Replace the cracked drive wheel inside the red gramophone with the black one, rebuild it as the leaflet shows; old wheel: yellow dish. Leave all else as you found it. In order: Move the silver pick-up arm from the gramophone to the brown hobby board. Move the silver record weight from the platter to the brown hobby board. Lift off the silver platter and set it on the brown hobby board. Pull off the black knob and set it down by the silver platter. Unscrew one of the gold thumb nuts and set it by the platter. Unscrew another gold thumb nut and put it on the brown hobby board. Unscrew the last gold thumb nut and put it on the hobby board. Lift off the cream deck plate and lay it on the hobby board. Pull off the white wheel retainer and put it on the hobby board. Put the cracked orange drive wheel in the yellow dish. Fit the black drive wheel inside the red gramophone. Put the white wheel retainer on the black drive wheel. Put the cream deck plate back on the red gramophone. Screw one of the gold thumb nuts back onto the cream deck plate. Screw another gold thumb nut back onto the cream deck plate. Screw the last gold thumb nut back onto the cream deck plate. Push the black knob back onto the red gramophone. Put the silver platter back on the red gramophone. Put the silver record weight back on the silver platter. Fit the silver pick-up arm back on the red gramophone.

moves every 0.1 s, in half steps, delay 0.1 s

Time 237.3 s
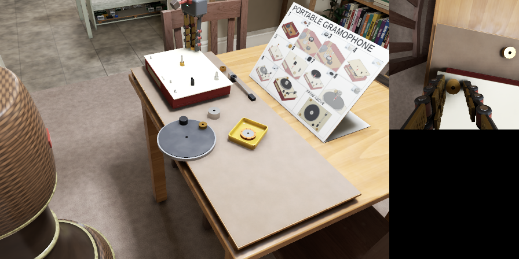C541 R497636533500600500570500428031e432517467

R499494498502390499500
R499494498502396499488
R499496496500434500500
R499496496500476500500
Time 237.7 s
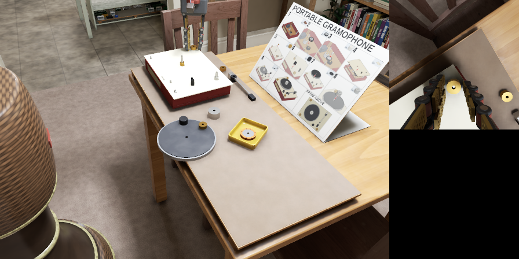C541 R498636534500600500600500496031e432517467

hold
hold
hold
hold
R499494498500500500494
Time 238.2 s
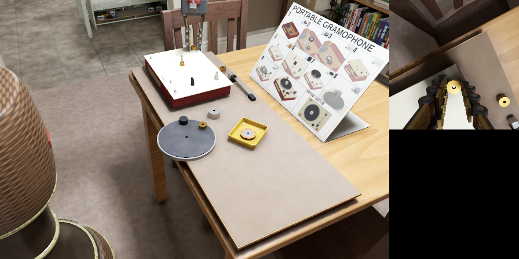C541 R497636534499600500600501500023e432518467

hold
hold
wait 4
R499494496501542498500
R499494496499584498500
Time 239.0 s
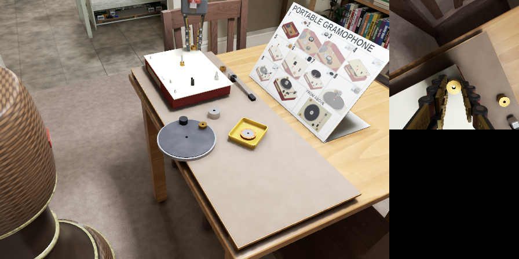C541 R497636534499600500600501500023e432518467

R499494496500602500500
R497494497500602500500
R496494495500602500500
R496494495500598500500
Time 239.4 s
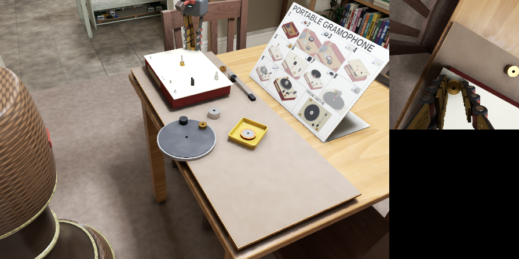C541 R497636534500600500572500430023e432517467

R496494495500582500500
R497494497500564500500
R497494497500556500500
R497494497500554500500
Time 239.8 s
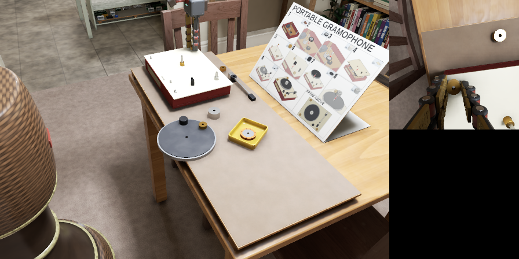C541 R497636534500600500528500404023e432517467

R499494496500554500500
R499494496500552500500
R499494496500552500500
R497494497500552500500
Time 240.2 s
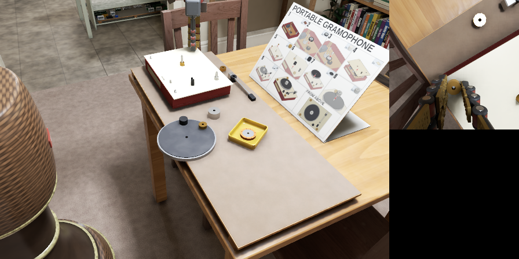C541 R497636534500600500489500401023e432517467

R497494497500554500500
R497494497500552500500
R497494497500538500500
R497496497500496500500
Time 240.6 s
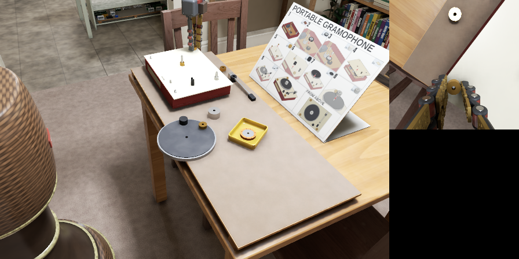C541 R497636534500600500452501412023e431517467

hold
hold
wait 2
R499496496500500500514
hold
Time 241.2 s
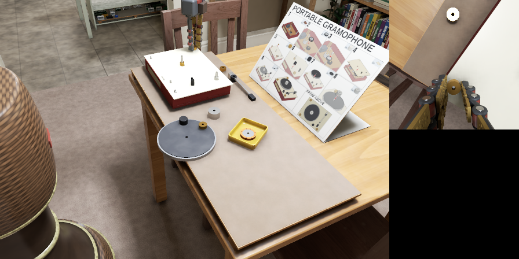C541 R497636534500600500453500412023e431517467

hold
hold
hold
hold
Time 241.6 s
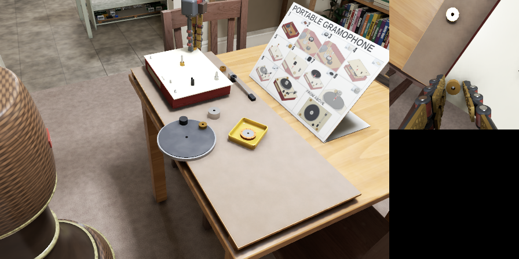C541 R497636534500600500453500412037e431517467

hold
hold
R498480499
R498464499502498499500
R501456496502490499500
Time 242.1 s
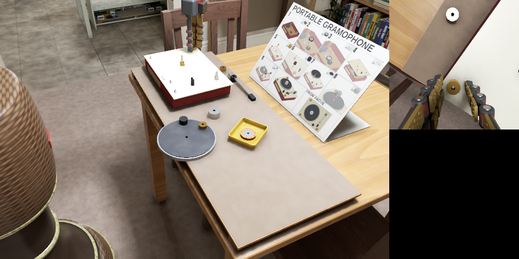C541 R497635534500600500453500412037e431516467

R504462491500482500500
R517472487500472500500
R528484482500460500500
R541500474498446501500
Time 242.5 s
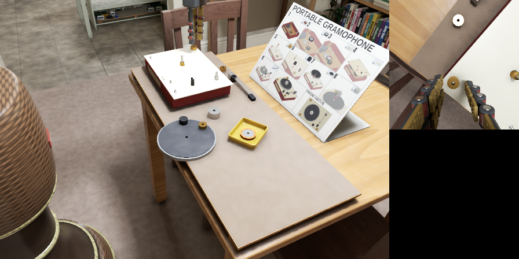C541 R499628533501600501465501406037e431512465

R549510468500436500500
R556518464500426500500
R558522463500420500500
R558528463499418498500
